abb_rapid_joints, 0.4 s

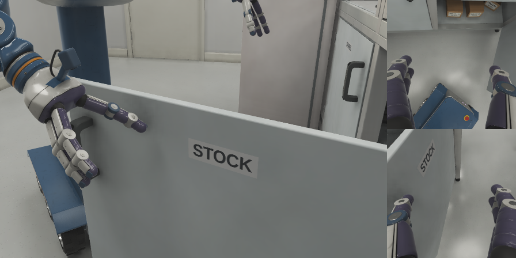R joints 102 11 57 82 -37 -26, 787 -207 646, 61 51 -61, 62 -78 -4, 126, tips 0 -75 146, 12 74 147, -12 74 147. L joints 167 67 139 65 58 13, 449 357 727, 41 15 -90, 59 -79 14, 126, tips 0 75 145, 12 -74 147, -12 -74 147. Torso joints 502. Camera 1240 -347 874, -78 48 -40, 52 85 -1
T_ROB_R: MoveAbsJ [102.4,11.2,56.8,82.0,-36.9,-25.9], vmax, fine, tool0;
T_ROB_R: g_MoveTo 126.1;
T_ROB_R: Set_thumb [0.0,-75.0,145.6];
T_ROB_R: Set_index [11.5,73.7,146.7];
T_ROB_R: Set_middle [-11.5,73.7,146.7];
T_ROB_L: MoveAbsJ [167.0,67.4,138.5,65.0,58.2,13.2], vmax, fine, tool0;
T_ROB_L: g_MoveTo 126.1;
T_ROB_L: Set_thumb [0.0,75.1,145.4];
T_ROB_L: Set_index [11.5,-74.1,146.5];
T_ROB_L: Set_middle [-11.5,-74.1,146.5];
Set_torso [501.7];

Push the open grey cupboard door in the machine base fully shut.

T_ROB_R: MoveAbsJ [104.9,6.4,62.9,88.1,-36.4,-31.2], vmax, fine, tool0;
T_ROB_R: Set_thumb [0.0,-74.9,145.6];
T_ROB_R: Set_index [11.5,73.6,146.8];
T_ROB_R: Set_middle [-11.5,73.6,146.8];
T_ROB_L: MoveAbsJ [167.2,68.1,138.5,65.0,58.7,12.7], vmax, fine, tool0;
